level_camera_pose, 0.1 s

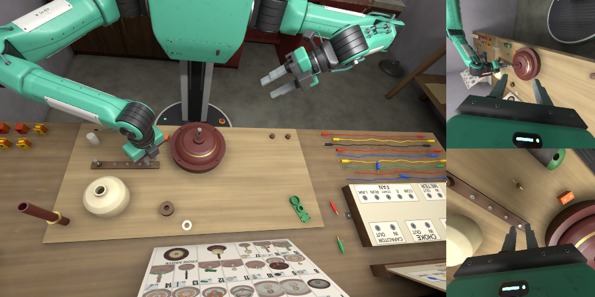R -153 636 309, 1 100 0, 66 0 75, 20. L 200 406 454, -71 70 -7, 70 71 5, 56. Base. Camera 694, 13 86 50, 99 -15 0
R462659327501600500566500575020 L550602364429570493570571505056 B500500500

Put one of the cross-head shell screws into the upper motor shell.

R462661327
